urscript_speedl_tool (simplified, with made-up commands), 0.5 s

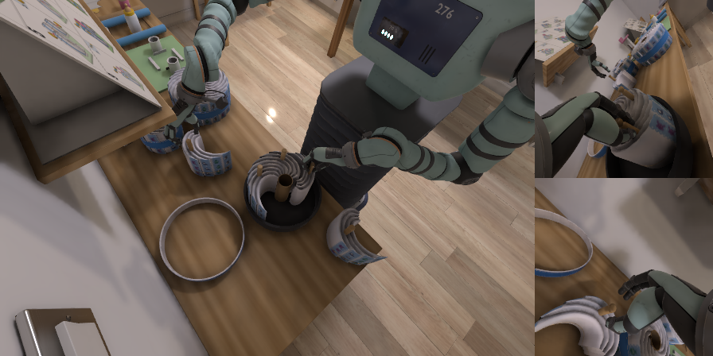R -187 537 410, 5 100 3, -82 6 -57, 40, tips 12 13 104, 20 66 105, 6 66 105. L 163 575 343, -23 97 -1, 96 22 -20, 4, tips 12 -30 105, 20 -45 106, 5 -48 105. Base. Camera 1424, 6 88 47, 100 -6 0

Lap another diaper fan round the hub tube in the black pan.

right: speedl(in_tool([-0.001, 0.001, 0.025, 0.00, 0.00, 0.00]), a=5)
right: rq_move(152)
right: set_thumb([0.000, 0.010, 0.000])
right: set_index([0.000, -0.010, 0.000])
right: set_middle([0.000, -0.011, -0.001])
left: speedl(in_tool([-0.002, 0.000, -0.002, 0.00, 0.00, 0.00]), a=5)
left: rq_move(255)
left: set_thumb([-0.005, 0.016, 0.004])
left: set_index([0.003, -0.010, 0.003])
left: set_middle([0.001, -0.004, 0.002])
set_base([0.000, 0.000, 0.000])
